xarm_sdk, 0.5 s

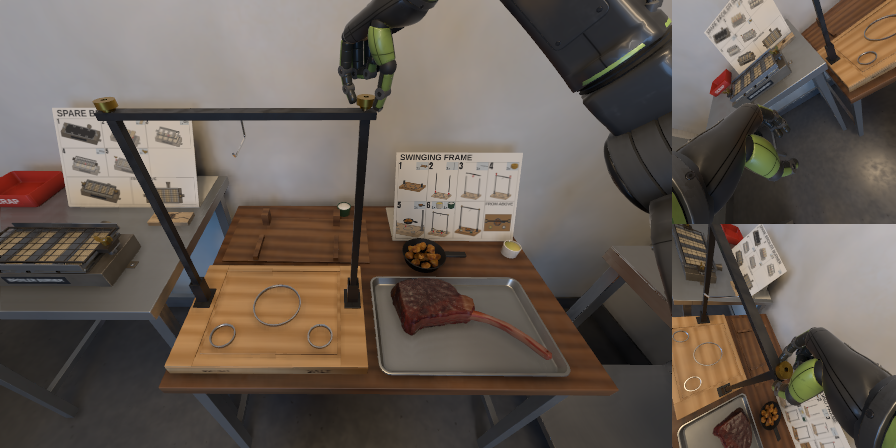R 554 -42 1302, 1 -1 -100, 77 63 0, 20, tips 12 22 124, 18 70 125, 7 44 70, -10 42 61, -21 41 56. L 180 579 1025, -2 -1 -100, -100 -9 2, 42, tips 15 -18 124, 24 -75 125, 7 -76 125, -10 -40 66, -22 -39 60. Base. Head 0 41. Camera 106 2 1436, 76 0 -65, 0 -100 0
right.set_servo_cartesian([554.3, -41.9, 1302.2, 179.8, 0.8, 129.4])
right.set_gripper_position(179)
right.move_thumb(12.3, 21.7, 123.6)
right.move_index(18.4, 69.6, 124.7)
right.move_middle(6.5, 44.1, 69.7)
right.move_ring(-9.9, 42.2, 61.4)
right.move_little(-21.4, 40.9, 56.2)
left.set_servo_cartesian([180.0, 578.5, 1024.6, 179.0, -0.7, -84.8])
left.set_gripper_position(373)
left.move_thumb(15.2, -18.3, 124.4)
left.move_index(23.9, -75.2, 125.4)
left.move_middle(6.6, -75.6, 125.2)
left.move_ring(-10.1, -40.5, 66.0)
left.move_little(-21.6, -38.9, 59.7)
base.move(0.0, 0.0, 0.0)
head.move(-0.1, 40.6)

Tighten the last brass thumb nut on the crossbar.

right.set_servo_cartesian([553.9, -40.2, 1302.3, 179.8, 0.9, 129.4])
right.set_gripper_position(0)
right.move_thumb(3.6, 39.0, 123.8)
right.move_index(27.5, 52.7, 122.8)
right.move_middle(6.5, 44.1, 69.3)
right.move_little(-21.8, 40.9, 55.9)
left.set_servo_cartesian([179.8, 579.5, 1024.0, 179.0, -0.7, -84.8])
left.set_gripper_position(376)
left.move_thumb(15.0, -18.4, 124.4)
left.move_index(24.2, -74.9, 125.3)
left.move_middle(6.4, -76.4, 125.1)
left.move_ring(-10.2, -40.1, 65.6)
left.move_little(-21.0, -38.9, 59.1)
base.move(-0.1, 0.0, 0.0)
